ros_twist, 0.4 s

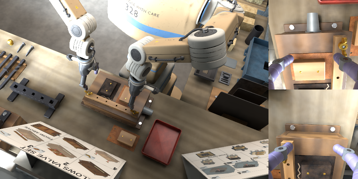R 367 -103 114, 0 0 -100, -99 -14 0, 73, tips 0 -45 146, 0 45 147. L 337 112 114, 0 0 -100, 99 14 0, 73, tips 0 45 146, 0 -44 147. Base. Camera 735 312 984, -43 -23 -87, -53 85 4

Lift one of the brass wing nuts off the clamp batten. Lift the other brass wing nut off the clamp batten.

right_twist: {linear: {x: 0.029, y: 0.025, z: 0.035}, angular: {x: 0.00, y: 0.00, z: 0.04}}
right_gripper: {position: 0.036}
right_thumb: {thumb_x: 0.000, thumb_y: 0.026, thumb_z: 0.000}
right_index: {index_x: 0.000, index_y: -0.026, index_z: 0.000}
left_twist: {linear: {x: 0.033, y: 0.006, z: 0.037}, angular: {x: 0.00, y: 0.00, z: 0.04}}
left_gripper: {position: 0.035}
left_thumb: {thumb_x: 0.000, thumb_y: -0.028, thumb_z: 0.000}
left_index: {index_x: 0.000, index_y: 0.027, index_z: 0.000}
cmd_vel: {linear: {x: 0.000, y: 0.000}, angular: {z: 0.000}}
